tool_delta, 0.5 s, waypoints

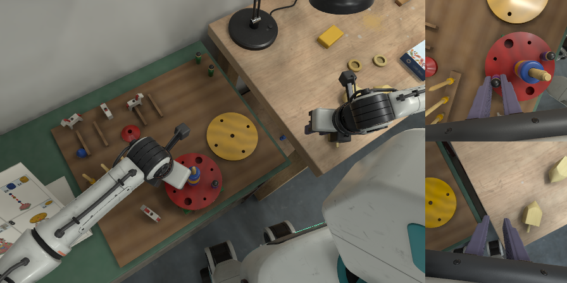R 325 718 304, 1 97 26, 100 0 -3, 29. L -58 774 195, 9 98 15, 87 -1 -50, 18. Base. Camera 871, 6 94 35, 100 -7 0

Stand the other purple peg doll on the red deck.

R500500500 L498498502500500500492 B500500500
